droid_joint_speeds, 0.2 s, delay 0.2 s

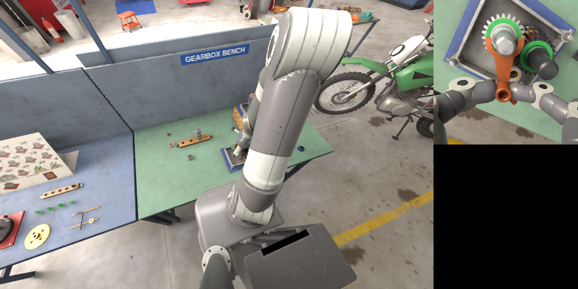R joints 31 21 4 141 -7 17 33, 376 -160 135, 7 -2 -100, 47 -88 5, 10, tips 0 -20 157, 30 94 176, 0 13 160, -30 100 175. Torso joints 917. Base. Head -19 58. Camera 6 134 892, 51 -17 -84, -33 -95 0

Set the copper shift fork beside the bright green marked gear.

[-0.03, 0.12, -0.03, 0.00, 0.03, -0.15, 0.05, 1.00, 0.000, 0.000, 0.000, 0.000, 0.000, 0.000, 0.000, 0.000, 0.000, 0.000, 0.000, 0.000, 0.000, 0.000, 0.000, 0.00, 0.00, 0.00]
